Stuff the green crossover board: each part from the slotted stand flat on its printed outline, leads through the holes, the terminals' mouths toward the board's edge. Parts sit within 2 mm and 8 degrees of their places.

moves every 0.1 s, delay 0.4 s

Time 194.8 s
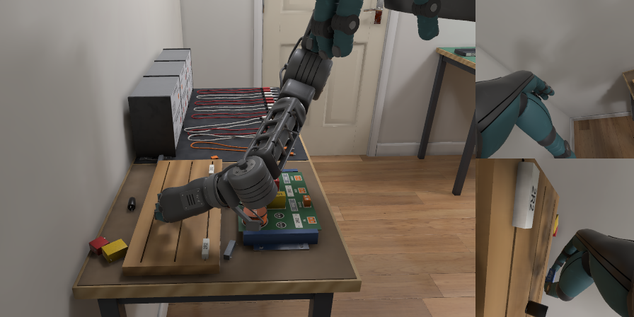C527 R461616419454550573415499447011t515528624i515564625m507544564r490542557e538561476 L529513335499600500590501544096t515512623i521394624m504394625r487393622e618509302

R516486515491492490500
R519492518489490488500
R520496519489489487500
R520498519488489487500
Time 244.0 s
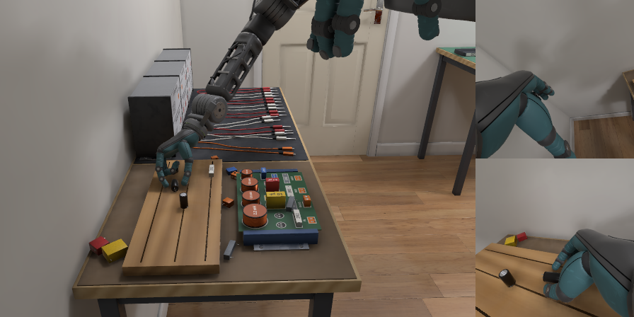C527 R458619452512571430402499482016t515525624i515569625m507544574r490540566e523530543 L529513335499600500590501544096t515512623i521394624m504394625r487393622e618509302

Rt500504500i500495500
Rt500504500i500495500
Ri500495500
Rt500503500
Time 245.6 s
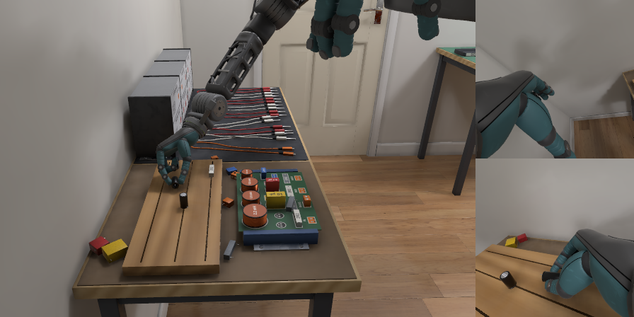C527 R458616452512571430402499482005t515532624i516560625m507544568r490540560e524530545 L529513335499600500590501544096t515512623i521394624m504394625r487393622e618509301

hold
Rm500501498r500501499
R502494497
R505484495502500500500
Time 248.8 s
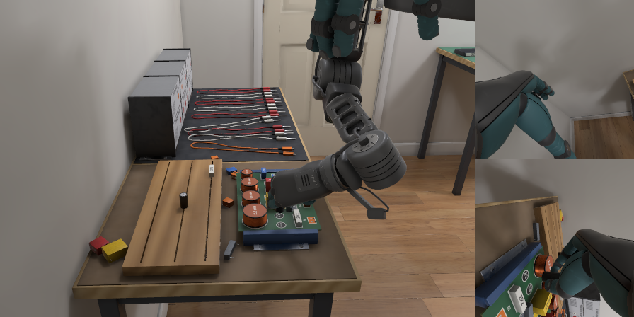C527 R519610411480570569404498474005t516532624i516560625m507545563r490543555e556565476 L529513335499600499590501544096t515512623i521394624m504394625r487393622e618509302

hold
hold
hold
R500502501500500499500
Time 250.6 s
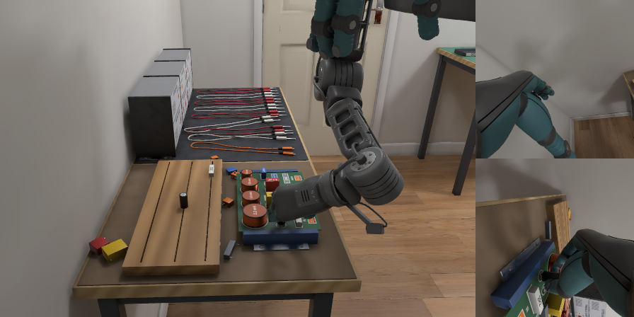C527 R519616412482570569403500474005t516532624i516560625m507545563r490543555e556565475 L529513335499600500590501544096t515512623i521394624m504394625r487393622e618509302

R500501500
R500502500
R500503500
R500503500t501509497i501493498
Rt500503499i500498499
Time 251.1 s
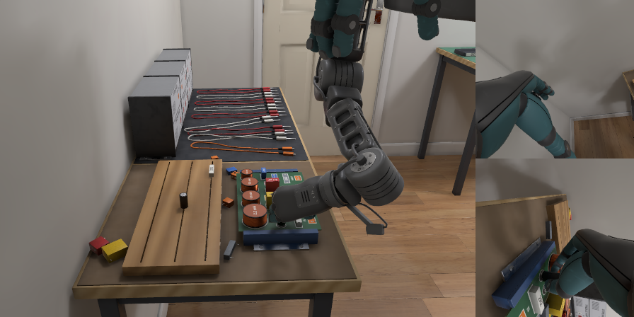C527 R520616412482570569403500474005t516532624i516560625m507545563r490543555e556565475 L529513335499600500590501544096t515512623i521394624m504394625r487393622e618509302

Rt500499500i500501500
Rt500496500i500503500
Rt500495500i500504500
hold
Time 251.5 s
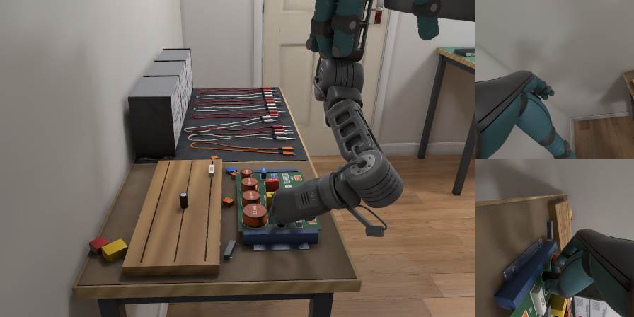C527 R520617412482570569403500474006t516532624i516560625m507545563r490543555e556565475 L529513335499600500590501544096t515512623i521394624m504394625r487393622e618509302

Ri500503500m500499504r500499503
Rt500499500i500503500m500498507r500497506
Rm499499509r500498508
Rt499499500i499502500
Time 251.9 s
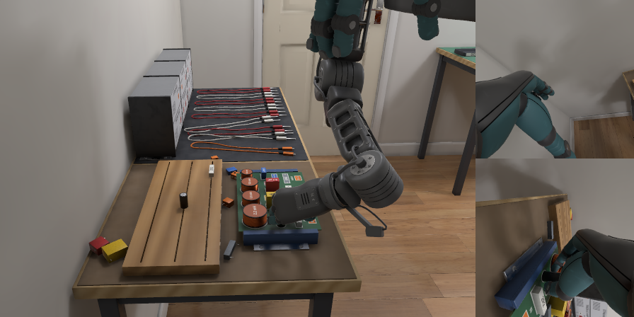C527 R520617412482570569403500474012t516527624i516564625m507545563r490543555e556565475 L529513335499600500590501544096t515512623i521394624m504394625r487393622e618509302

Rm500500502r500500504
Rm500500502r500500503
Rm500500502
hold
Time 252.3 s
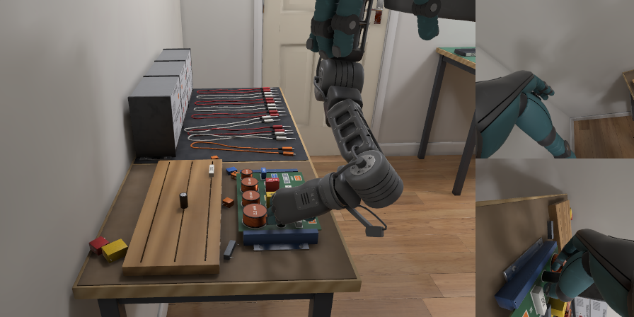C527 R520617412482570569403500474014t516526624i516568625m506543571r490540563e556565475 L529513335499600500590501544096t515512623i521394624m504394625r487393622e618509302

R500495500
R500487500m500501501e495500502
R497477501499499499500e492500506
R492469503498498499500e489500511
R480471509495496497500t500499500i500501500
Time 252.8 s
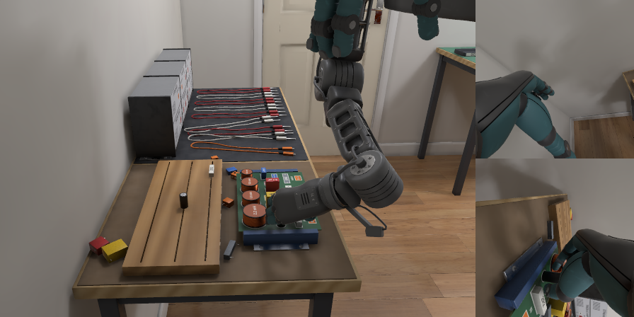C527 R520616412482570569403500474015t515526624i515568625m506543573r490540566e556565475 L529513335499600500590501544096t515512623i521394624m504394625r487393622e618509302

R465483515491493495500
R452494520488490494500
R448499522487489494500
R449500522486488494500
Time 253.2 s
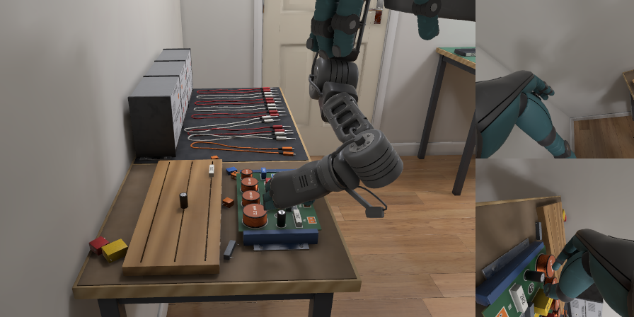C527 R516606413481573565404501471016t515526624i515568625m506544574r490540566e552565480 L529513335499600500590501544096t515512623i521394624m504394625r487393622e618509302

R449501522486488493500
R449501522486488493500
R448501522486489493500e478482542
R452502520487490494500e479481537
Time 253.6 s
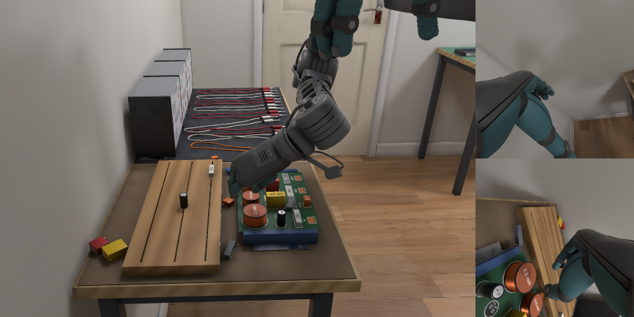C527 R496605420480585548410503457017t515525624i515569625m506544574r490540566e543563498 L529513335499600500590501544096t515512623i521394624m504394625r487393622e618509301

R457505518489491495500
R470510513492493496500
R484513507495496498500
R494512502
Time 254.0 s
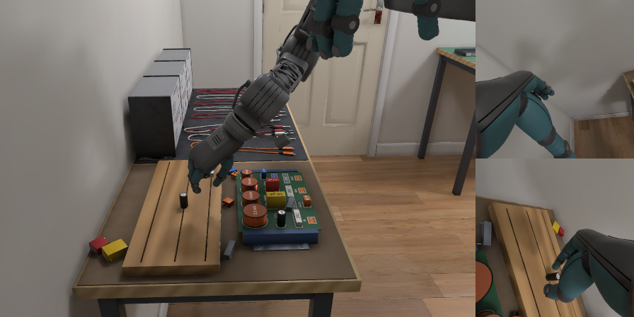C527 R476605428482594529418502443017t515525624i515569625m506544574r490540566e535557515 L529513335499600500590501544096t515512623i521394624m504394625r487393622e618509301

R499507500499500500500
hold
hold
hold
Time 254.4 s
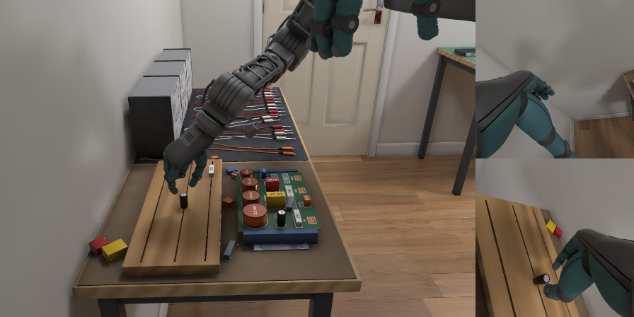C527 R467610431484597520422500437017t515525624i515569625m506544574r490540566e532554519 L529513335499600500590501544096t515512623i521394624m504394625r487393622e618509301

R500505500
R500509501
R500511501500500501500
R500509501
R500506500
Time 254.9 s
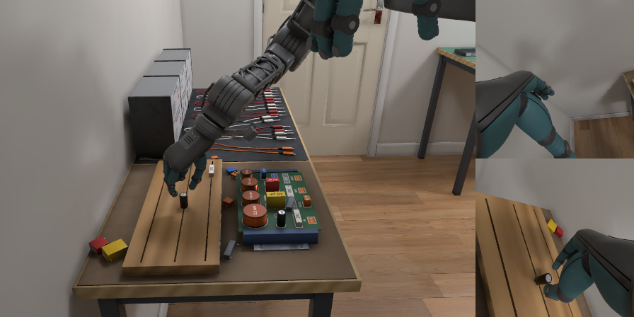C527 R467610431484597520422499438017t515525624i515569625m506544574r490540566e532554519 L529513335499600500590501544096t515512623i521394624m504394625r487393622e618509302

hold
hold
Rt500504500i500495500
Ri500491500
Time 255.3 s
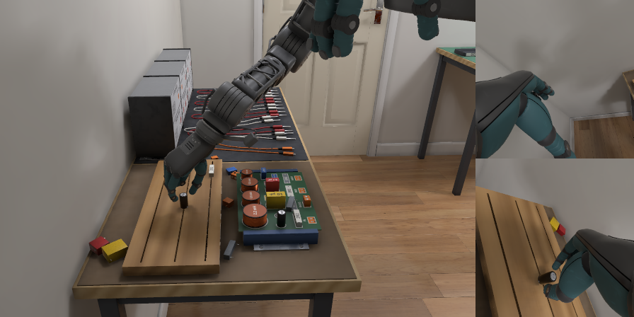C527 R467614431483596520422499438017t515525624i515569625m506544574r490540566e533555519 L529513335499600500590501544096t515512623i521394624m504394625r487393622e618509302

Ri500496500
Rt500503500i500495500
Rt500503500
hold
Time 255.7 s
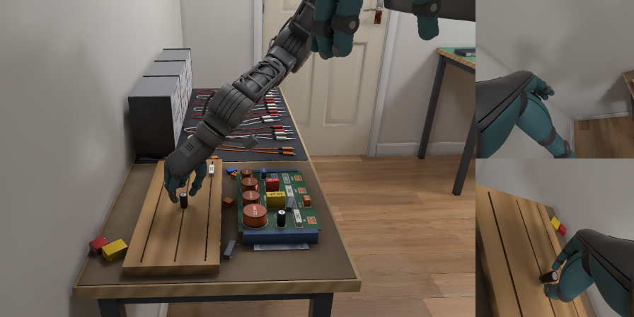C527 R467614431483596520422499438012t515528624i515565625m506544574r490540566e533555519 L529513335499600500590501544096t515512623i521394624m504394625r487393622e618509302

Rt500503500i500498500
Rt500501500i500497499
Rt500505499i501493498m500500498r500500499
Rt501509497i502489496m500500497r500500497
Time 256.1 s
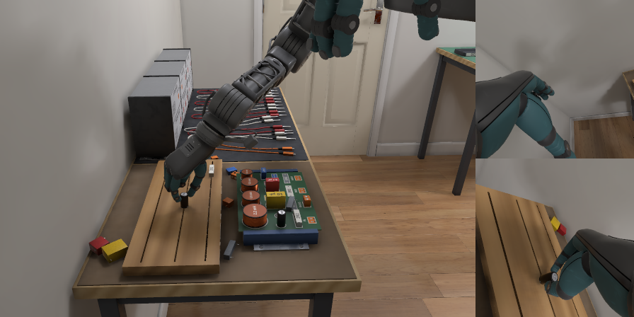C527 R467614431483596520422499438007t515530624i515561626m506544574r490540566e533555519 L529513335499600500590501544096t515512623i521394624m504394625r487393622e618509302

R500499500t501510497i502489497m500500497
R500495500t501511497m500500497r500500497
R500490500m500500497r500500497
R500488500m500500497
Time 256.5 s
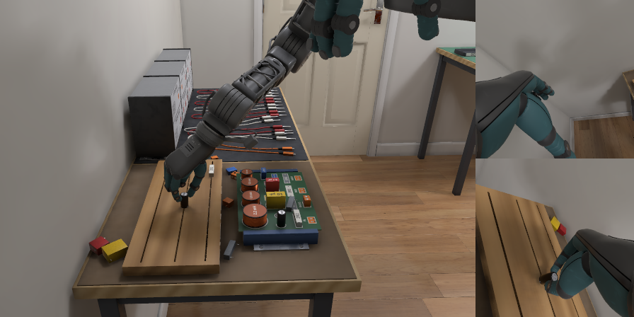C527 R467614431483596520422499438006t515531624i516559625m506544573r490540565e533555519 L529513335499600500590501544096t515512623i521394624m504394625r487393622e618509302

R499490500m500500497r500500497
R499494500
Ri501489496m500500497r500501497
hold
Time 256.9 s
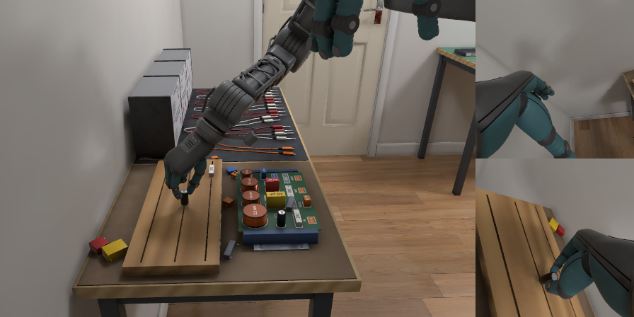C527 R467611431483597520422499438005t515532624i516559625m506544569r490540561e533554519 L529513335499600500590501544096t515512623i521394624m504394625r488393622e618509302

Rm500500497r500501498
hold
R503496499i502490497m500501498r500501499
R509488498500499500500
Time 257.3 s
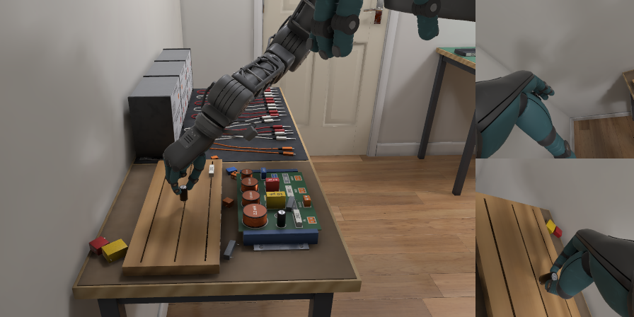C527 R467610431483596520422499438005t515532624i516559625m507544566r490541558e533554520 L529513335499600500590501544096t515512623i521394624m504394625r487393622e618509302

R521485496500498500500
R535488493500497499500
R547493490500497499500
R553495488499497499500e517505505
R555496488499496500500e518505504
